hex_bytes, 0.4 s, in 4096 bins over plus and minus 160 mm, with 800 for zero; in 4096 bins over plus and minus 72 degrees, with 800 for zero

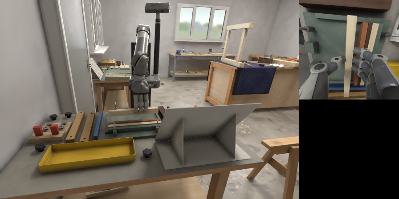R -48 403 856, 1 100 -5, 21 -5 -98, 16, tips 0 -21 175, 30 19 178, 0 18 177, -30 18 178. Base. Camera 1353, 1 37 93, 100 -3 0

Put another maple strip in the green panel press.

7FF7FB878800800800FE1800800800800800800800800800800800800800800800
